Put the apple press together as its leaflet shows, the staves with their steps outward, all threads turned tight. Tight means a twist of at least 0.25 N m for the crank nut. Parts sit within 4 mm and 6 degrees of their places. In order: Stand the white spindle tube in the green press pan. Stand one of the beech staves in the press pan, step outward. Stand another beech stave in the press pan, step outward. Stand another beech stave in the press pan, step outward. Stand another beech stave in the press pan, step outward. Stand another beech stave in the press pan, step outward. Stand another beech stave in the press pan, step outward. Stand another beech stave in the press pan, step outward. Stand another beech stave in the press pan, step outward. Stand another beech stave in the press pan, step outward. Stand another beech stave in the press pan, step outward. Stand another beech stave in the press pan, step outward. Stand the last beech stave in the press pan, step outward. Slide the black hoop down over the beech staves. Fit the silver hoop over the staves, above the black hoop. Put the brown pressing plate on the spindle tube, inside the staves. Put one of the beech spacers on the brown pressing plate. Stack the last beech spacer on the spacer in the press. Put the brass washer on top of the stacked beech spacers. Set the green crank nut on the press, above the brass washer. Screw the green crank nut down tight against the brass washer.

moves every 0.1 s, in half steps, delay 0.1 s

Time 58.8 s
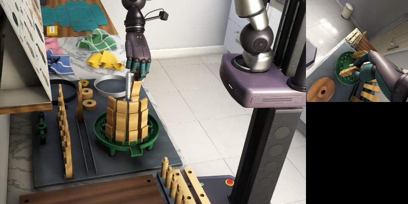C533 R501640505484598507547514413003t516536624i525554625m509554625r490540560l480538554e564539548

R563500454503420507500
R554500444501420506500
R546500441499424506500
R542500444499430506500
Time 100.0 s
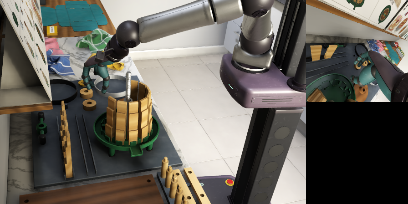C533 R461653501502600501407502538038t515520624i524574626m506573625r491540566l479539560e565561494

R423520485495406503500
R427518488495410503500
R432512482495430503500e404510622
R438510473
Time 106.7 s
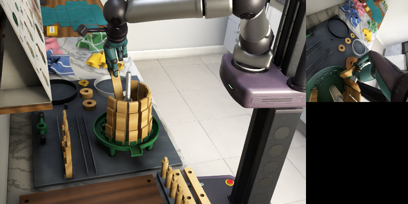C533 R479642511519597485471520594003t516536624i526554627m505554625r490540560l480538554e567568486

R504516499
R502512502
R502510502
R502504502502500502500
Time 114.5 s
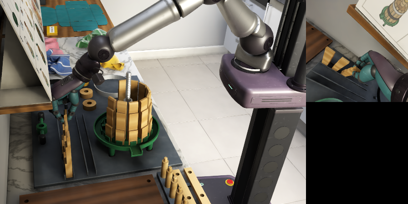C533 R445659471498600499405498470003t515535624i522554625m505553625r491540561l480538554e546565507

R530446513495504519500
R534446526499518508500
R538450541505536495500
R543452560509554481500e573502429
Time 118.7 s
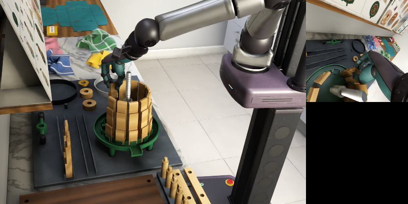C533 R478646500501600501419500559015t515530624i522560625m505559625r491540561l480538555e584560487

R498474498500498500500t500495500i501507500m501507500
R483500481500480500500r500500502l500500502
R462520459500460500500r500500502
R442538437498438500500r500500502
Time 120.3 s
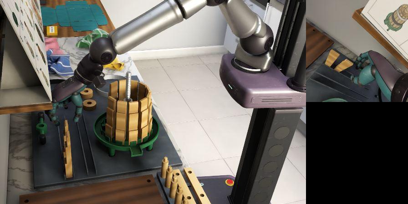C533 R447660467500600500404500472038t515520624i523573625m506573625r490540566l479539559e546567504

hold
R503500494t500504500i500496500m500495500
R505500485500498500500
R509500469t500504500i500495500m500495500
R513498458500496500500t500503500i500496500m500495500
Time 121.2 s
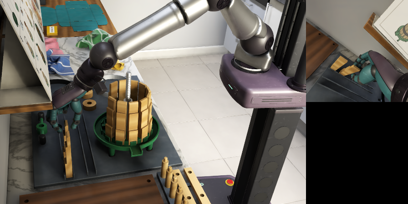C533 R448660459500600500405500470023t515527624i523565625m506564626r490540566l479539559e548569500

Rt500504500i500495500m500494500
Rt500498500i500495500m500494500
Ri500495500m500494500
Ri500495500m500494499
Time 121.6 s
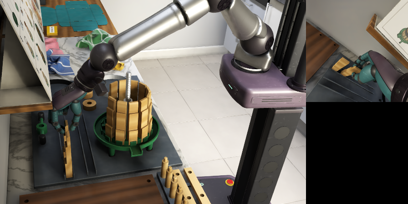C533 R448660458500600500404500470013t515529624i523558625m506556626r490540566l479539559e548569500

Ri500495500
Ri500495500m500497500
Rt501509499i499497499m500497499r500500499
Rt500506500i500498499m500499500r500499500
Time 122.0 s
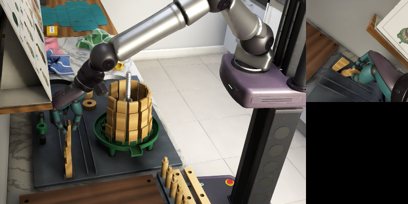C533 R448660458500600500405500470009t515527624i524552626m506551625r490540566l479539559e548569500

Rt500502500i500499500
Rt500510497i499493498m499494497r500500499l500500499
Rl501499496
hold
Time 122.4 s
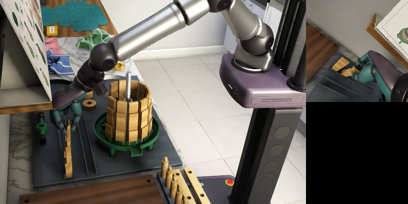C533 R448660458500600500405500470006t515530624i524551625m506550625r490540566l478539559e548569500

Rt501510497l501499497
R502498502
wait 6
Rt501511498i499496498m500497498l500501504
Rt502521494i497491496m500492495r500501498l500502502
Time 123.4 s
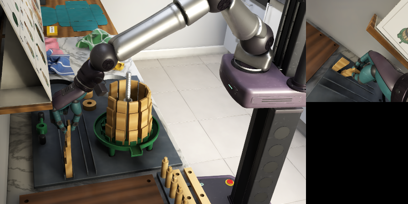C533 R448660458500600500405500470005t515530624i524550625m506550625r490540565l479538555e548569500

Rt503530489i496487494m499488493r500500497l500501499
Rt503528489r500500497
Rt503528489i497485494m497486493r500500497l501501498
Rr500500497l501501498
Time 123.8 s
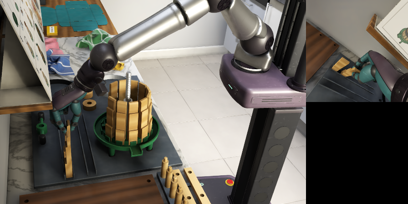C533 R448660458500600500405500470003t515532624i523551625m508550625r490540562l479539555e548569500

Rm497486492l500501498
Rt503529488i493488494r500501497l500500498
Ri494491496l501498501
hold
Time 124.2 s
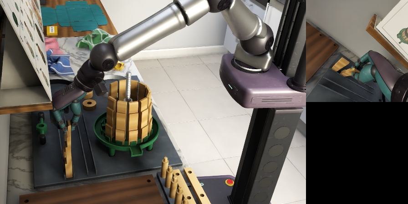C533 R448660458500600500404500470003t515531624i526549625m505550625r490541558l479540553e548569500

hold
Ri496489495
Rt503528489
hold
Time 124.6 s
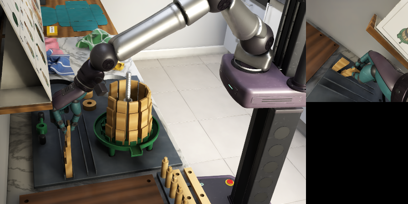C533 R448660458500600500405500470003t515532624i525550625m505550625r490541558l480538554e548569500

hold
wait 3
R507488505499498504500
R515474507496498510500
R523456510493500517500
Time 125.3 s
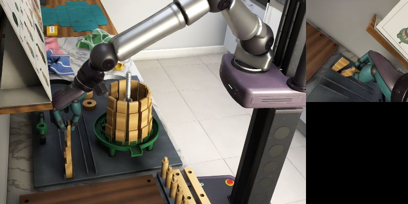C533 R449660458499600500405499470003t515532624i526550625m505550625r490541558l480538554e548569500

R530444513495502519500
R533444534503516507500
R531448556510530491500e560482470
R534450585516548476500e550494466
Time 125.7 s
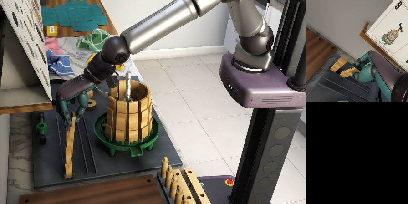C533 R453651462491600499404491474003t515532624i526550625m505550625r490541558l480538554e559561499

R539448604518558466500
R542454614518562463500
R540464612515560462500
R533478591510548467500
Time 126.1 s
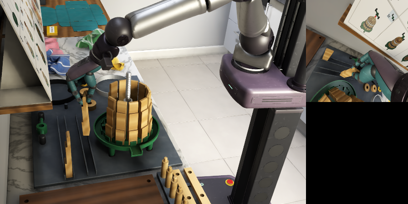C533 R460643479511599508401511507003t515532624i526550625m505550625r490541558l480538554e563560497

R524488565506532477500
R514496537504518487500
hold
hold
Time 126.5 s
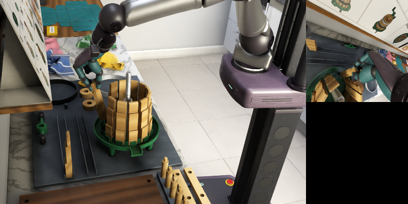C533 R464641489525597508406522525003t515532624i526550625m505550625r490541558l480538554e562560498

hold
R505506505500496498500
R507512505498492498500
R507516505498492498500
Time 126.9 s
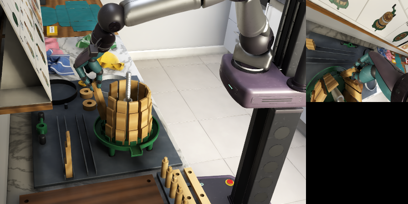C533 R465642489526596509406523525003t515532624i526550625m505550625r490541558l480538554e561560498

R504514503
R504512503
R502510502
R502504502497500504500
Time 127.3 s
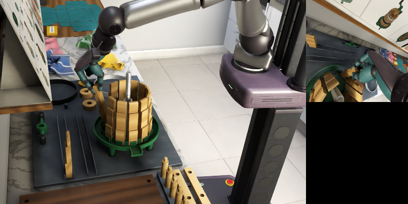C533 R465644490527596509406524523003t515532624i526550625m505550625r490541558l480538554e561560498

R504500503497500508500
R517496507493500517500
R535496512489500529500
R546500518488500535500
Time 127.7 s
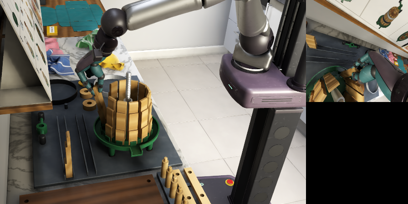C533 R466645490521598506404519522003t515532624i526550625m505550625r490541558l480538554e566556498

R547506520488500533500
R538514516492500525500
R524520512493500515500
hold
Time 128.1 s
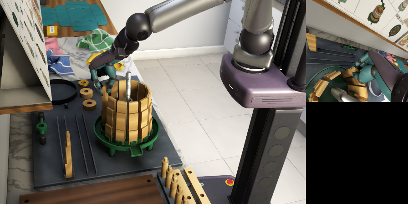C533 R473647492503600500402503521003t515532624i526550625m505550625r490541558l480538554e576552499

hold
R504500503
hold
hold
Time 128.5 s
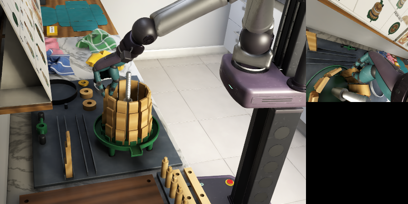C533 R473648493501600499402501521003t515532624i526550625m505550625r490541558l480538554e576552499

hold
R502496502t501515496i498494498m500493496
R502492502t500501500i500499500m500499500
R502488502t500498500i500502500m500502500
R502482502t500497499i500505500m500504500
R502466502t500492499i500514499m499515500r500500502l500500501
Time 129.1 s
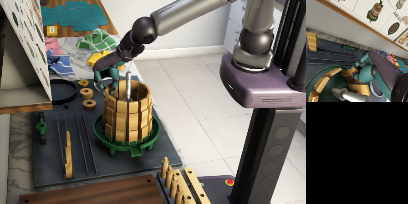C533 R473648493501600499402501521006t515529625i526550626m505551626r490541558l480538554e577551499

R502450502t500484499i499528498m500521500l500500502
R502456502t500489500i499519499m501517500r500498503l500501504
R500474498500498500500t500498501i498511500r500498504
R485492469500490500500m502503500l500501503
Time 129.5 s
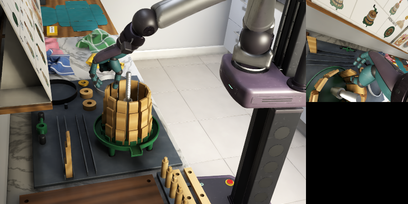C533 R473641493501600499402501521040t515516624i525572625m505571626r491541560l479538556e579549501

R466500436500480500500t500504500
R450504400500468502500r500500502
R439510380500460502500
R436526374500454502500
